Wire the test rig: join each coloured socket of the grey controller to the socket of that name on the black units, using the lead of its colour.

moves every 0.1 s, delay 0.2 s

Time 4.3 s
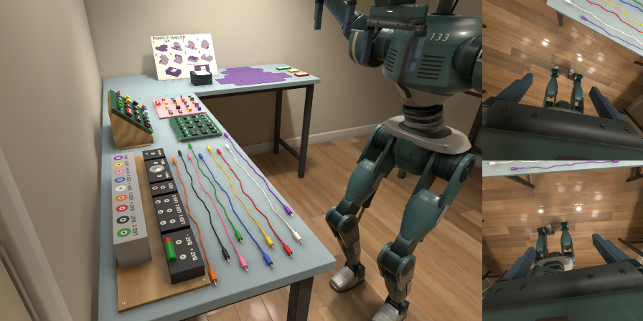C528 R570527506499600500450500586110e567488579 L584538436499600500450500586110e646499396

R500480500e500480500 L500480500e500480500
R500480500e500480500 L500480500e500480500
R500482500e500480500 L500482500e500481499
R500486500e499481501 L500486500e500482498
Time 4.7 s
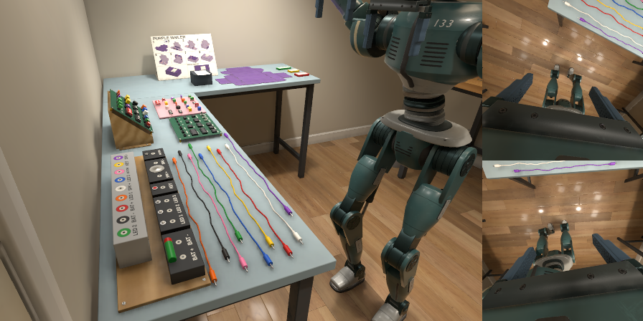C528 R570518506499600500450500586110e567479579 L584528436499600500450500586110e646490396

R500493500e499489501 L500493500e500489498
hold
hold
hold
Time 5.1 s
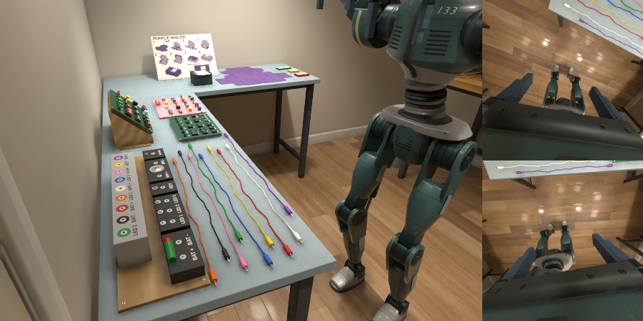C528 R570513506499600500450500586110e566472579 L584524437499600499450500586110e646483396

L500499500
hold
B504499499
B512498496
B523497493
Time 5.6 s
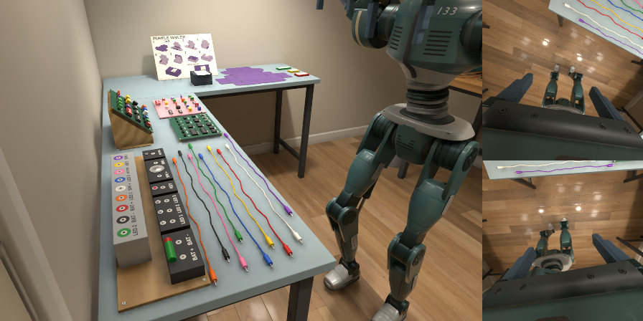C528 R570513506499600500450500586110e566472579 L584524436499600500450500586110e646483396

B534495490
B543493488
B551491485
B558490483
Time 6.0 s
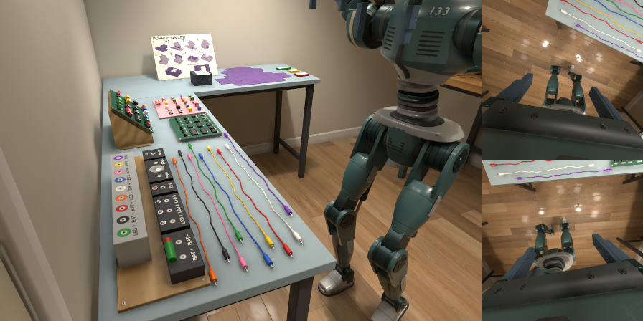C528 R562513504499600500451500587110e559472578 L575523435499600499451500587110e635483393

B563490482
B565489481
B566489480
B565489480
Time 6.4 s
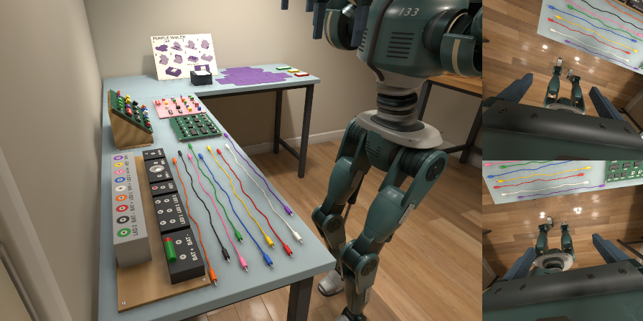C528 R539513501499600500456500590110e539472574 L547524430499600500456500590110e606483386

B562490482
B557490483
B551491485
B543493487
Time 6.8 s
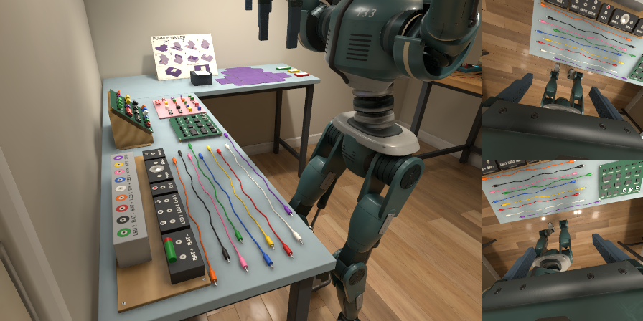C528 R511513498500600500461500592110e516472571 L515524427499600500461500592110e572483379

B534495490
B524496493
B513498496
hold
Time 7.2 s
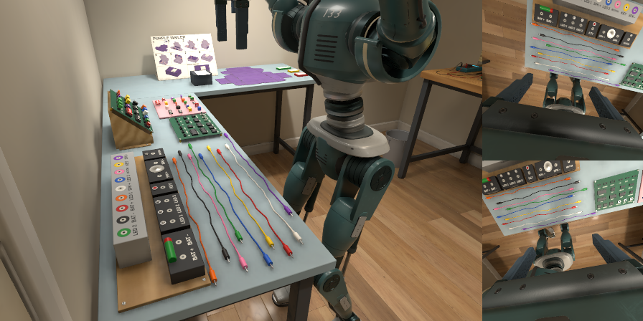C528 R493513497500600500464500593110e501472570 L495524426499600500465500594110e548483376

hold
hold
hold
hold
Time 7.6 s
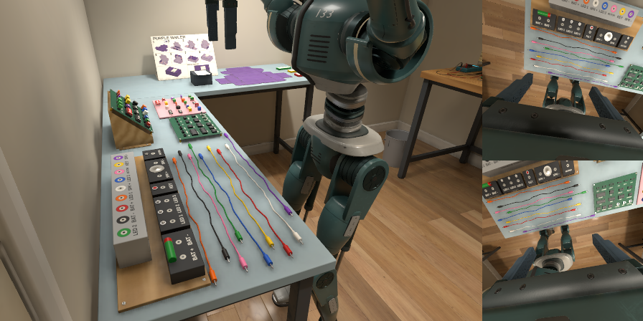C528 R489513497499600500465500594110e498472570 L490524426499600500466500594110e544483375

hold
hold
R499505496498503497500 L498505500504497499500
R496510492495507493495 L495512500508493499495
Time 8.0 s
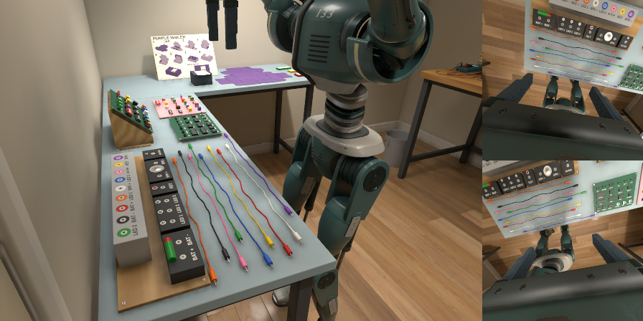C528 R489513497499600500465500594110e498472570 L490524426499600500465500594110e544483375

R493516486492511488500 L492519500512489498500
R492521481489514485495 L490523501516485497493
R491524476487519482500 L487527502520481496500
R489525473486522480495e486520504 L486529503523478496495
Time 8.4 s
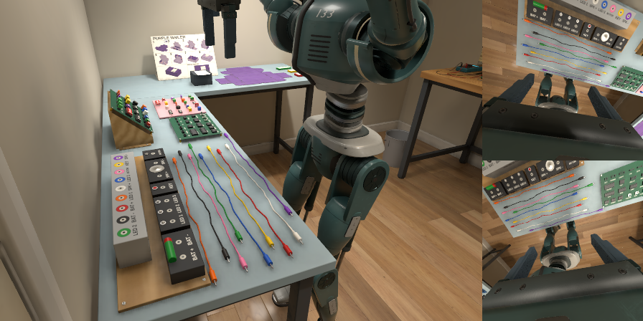C528 R488517493509599493475509596105e495475570 L488528426500599510457491590105e544487372

R487524471486524479500e487520505 L485527505523476496500
R487523471487525480495e487521504 L484524505522475496494
R485521472488526481500e489521504 L484522506521475496500
R483520472489527481494e490520503 L483521506521475496495
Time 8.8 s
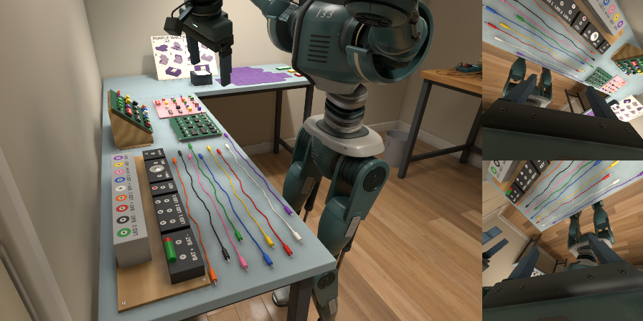C528 R483527482530589466511532594095e488484572 L482540427498591542430469565095e546500365

R481518472490528482500e491518502 L482518504521474496500
R479518473491528482495e492516501 L482516503520474495494
R478518475492529483500 L481514503520474495500
R476519477493529483494 L480512501519473494494
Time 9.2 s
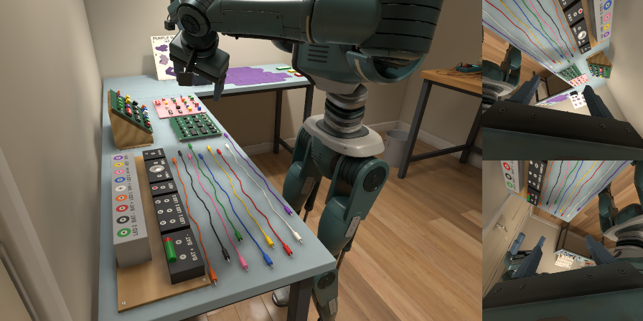C528 R475536470534572439556536574084e484492573 L475549430483574565411460522084e551510359

R474519479494530483500 L481511499519473494500e509512495
R472520481496530484494 L481511497519473494494e508509496
R472521484497530485500 L481512495518472493500
R472522487497531485494 L481512492517472493494
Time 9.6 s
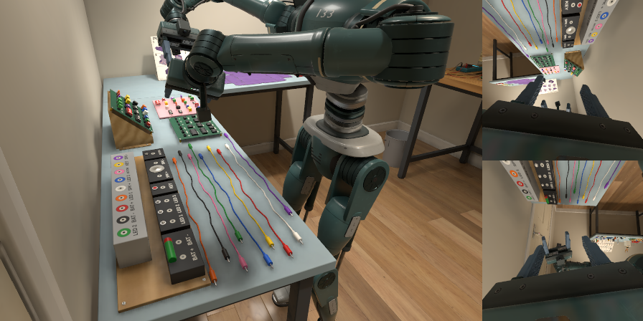C528 R464544459520556420590523538073e480498572 L466555430461556573408470475072e555517357

R471524491498531485500 L482513490517472492500
R471526494499531485494 L483513488517472492494
R472528497500531486500 L485515487516472491500
R473529500501531486493 L487517484515471491494
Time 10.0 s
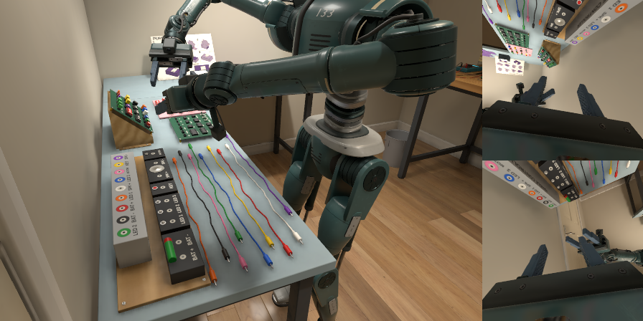C528 R453552454497551414600503499061e478497566 L459560428440544567422488438060e556519356

R474530504502532487500 L489518480514470491500
R476531508502533488494e497490464 L491520477513470490493e482480514
R478532512503533489500e496500470 L494524474513469490500e486496508
R481534515504532489500e495505472 L498527474512469490500e489507504
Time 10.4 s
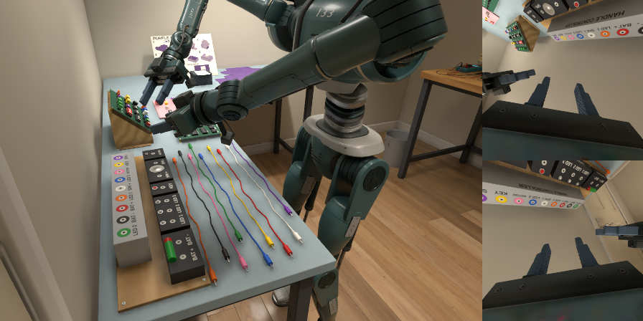C528 R439566454466556424583480449048e476491553 L452567421420540544460519410048e550507360

R484534518504533490500e493509475 L502528473510469490500e493515501
R487533521504533491500e491518482 L505528472510468490500e495523498
R490533524505533492500e489526489 L509530471509468490500e497529497
R493532526506534492497e488534494 L512531471508468490500e498532498
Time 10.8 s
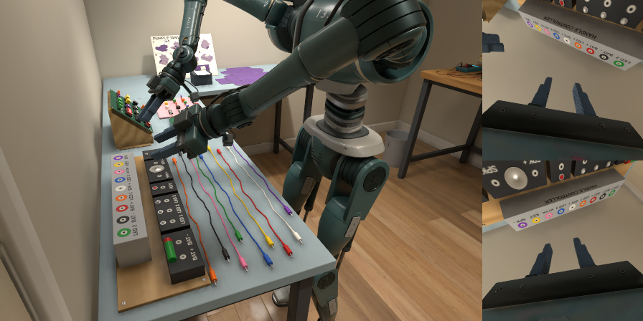C528 R431581461444566449545473415042e473493541 L451578410413547513507538408041e545509363

R497531527506534493500e489539496 L516531470506467490500e494526501
R500529528506534495500e491542497 L520531469505466491500e489519504
R503528529506534496500e493544496 L523530471504466492500e487515508
R506527530507534496500e496539492 L526529472502467492500
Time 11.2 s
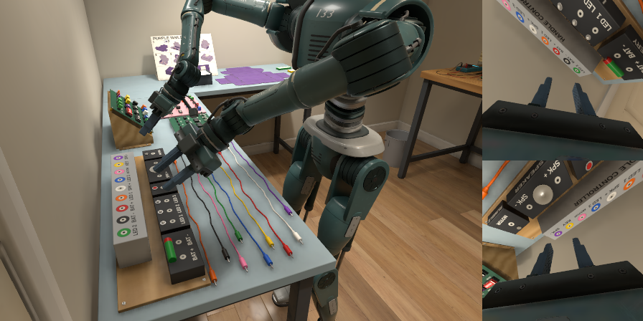C528 R428595472436576486495477403039e469507538 L455592397423560479554544429041e543521362

R510525530507533497500e498531486 L529528474501467492500
R513523528508533498500e500523480 L532527475500466493500
R516522528508533499500 L534526477498466493500
R518522527509532499500 L536525480497467492500e489519511
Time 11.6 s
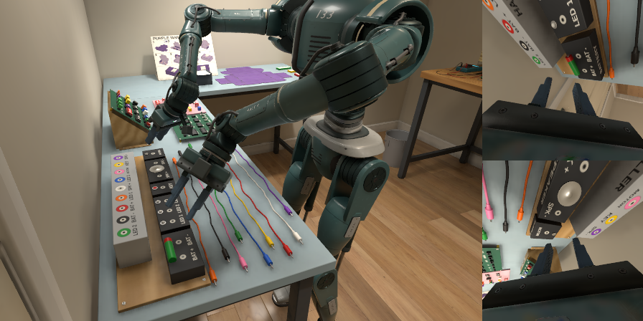C528 R430605483442579520452486413039e466523534 L465603386445569452583539462041e538528365

R517517523508528499500 L533519485496471493500
R516515519507523500500 L530516489496476494500
R512511514505517500500 L523513492497482495500
R508507510504512500500 L516508495498488497500
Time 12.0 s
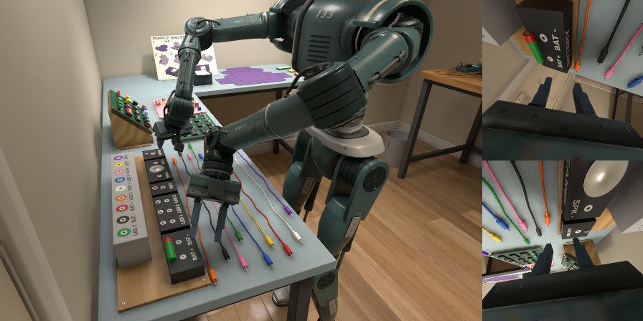C528 R438615495464575556414497448039e467532526 L481615376487571431595529511041e534536369

R505504506503507500500 L510504498498493498500
R504503503501504500500 L506502499499496499500
R501501501500502500500
R500500501 L500501499500499500500
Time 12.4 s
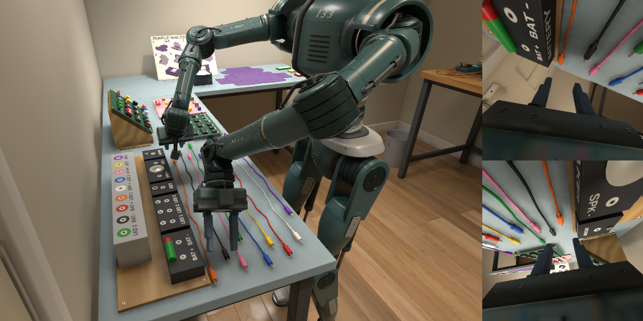C528 R442619500476571566406500465039e469538524 L489619373504569428593524529041e533541371

hold
L500500500
hold
hold
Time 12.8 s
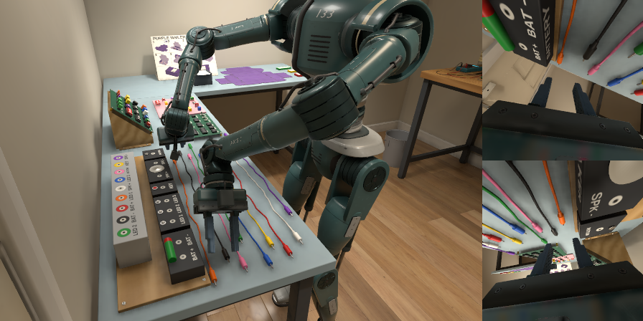C528 R442619500477571567405500468039e469538524 L489620373507569428592524531041e533541371

L493507500500500500477
L486515500
L487519500
L492518499500501500500
L496516499
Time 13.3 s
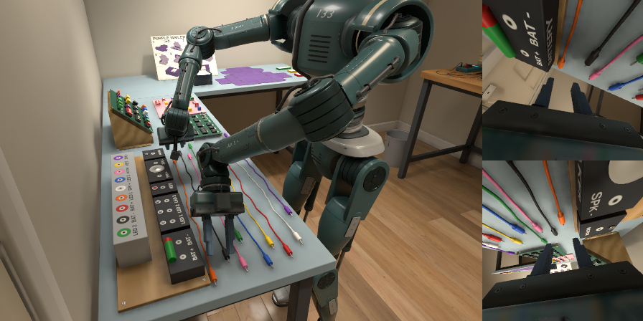C528 R443619500477571567405500468039e469538524 L487622373507569428592524532034e531543374

L497514499
L499510499
L500506500
L503503501
